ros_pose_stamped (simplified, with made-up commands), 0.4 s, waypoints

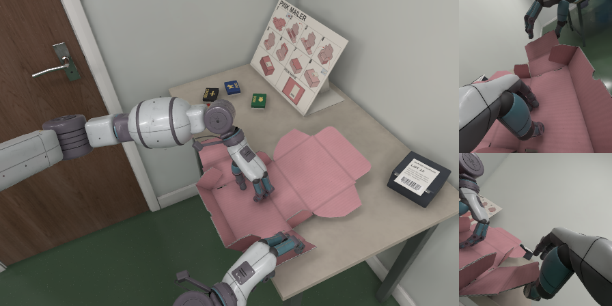R 672 -172 103, 70 -5 -71, 71 -5 71, 72, tips 21 11 153, 30 103 155, 6 103 155. L 789 73 24, 1 0 -100, -16 99 0, 38, tips 21 -29 154, 30 -88 155, 6 -88 155. Base. Camera 390 -424 864, 39 57 -72, 78 -62 -7
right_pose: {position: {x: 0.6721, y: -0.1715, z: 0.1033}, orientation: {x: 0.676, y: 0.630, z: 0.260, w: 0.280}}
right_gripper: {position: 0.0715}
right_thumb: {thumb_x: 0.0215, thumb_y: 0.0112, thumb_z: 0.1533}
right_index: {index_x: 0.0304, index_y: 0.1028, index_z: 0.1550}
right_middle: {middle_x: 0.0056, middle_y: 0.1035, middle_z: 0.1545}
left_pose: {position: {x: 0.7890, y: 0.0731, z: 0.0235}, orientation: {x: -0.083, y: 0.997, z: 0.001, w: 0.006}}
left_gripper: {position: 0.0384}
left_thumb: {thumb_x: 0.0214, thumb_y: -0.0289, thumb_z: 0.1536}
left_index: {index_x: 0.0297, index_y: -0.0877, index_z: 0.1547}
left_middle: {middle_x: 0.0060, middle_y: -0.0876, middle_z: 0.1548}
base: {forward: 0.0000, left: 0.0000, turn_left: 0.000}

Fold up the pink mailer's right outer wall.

right_pose: {position: {x: 0.6978, y: -0.0948, z: 0.1596}, orientation: {x: 0.617, y: 0.689, z: 0.284, w: 0.253}}
right_gripper: {position: 0.0688}
right_thumb: {thumb_x: 0.0215, thumb_y: 0.0147, thumb_z: 0.1533}
right_index: {index_x: 0.0303, index_y: 0.1030, index_z: 0.1550}
right_middle: {middle_x: 0.0056, middle_y: 0.1034, middle_z: 0.1545}
left_pose: {position: {x: 0.7883, y: 0.0729, z: 0.0043}, orientation: {x: -0.083, y: 0.997, z: -0.010, w: 0.004}}
left_gripper: {position: 0.0345}
left_thumb: {thumb_x: 0.0235, thumb_y: -0.0318, thumb_z: 0.1537}
left_index: {index_x: 0.0298, index_y: -0.0863, index_z: 0.1546}
left_middle: {middle_x: 0.0060, middle_y: -0.0870, middle_z: 0.1545}
base: {forward: 0.0001, left: 0.0000, turn_left: 0.000}
